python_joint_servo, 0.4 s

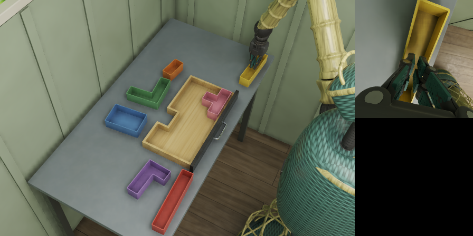R joints 148 32 -38 113 -2 -23 53, 483 -672 65, 0 1 -100, -99 15 0, 9. Torso joints 628. Camera 270 865 1553, 23 -56 -80, -91 -41 2
arm.servo_j([2.575, 0.553, -0.660, 1.967, -0.040, -0.409, 0.923])
arm.gripper.move(0.009)
torso.move(0.628)

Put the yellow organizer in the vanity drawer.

arm.servo_j([2.550, 0.562, -0.649, 1.963, -0.038, -0.386, 0.924])
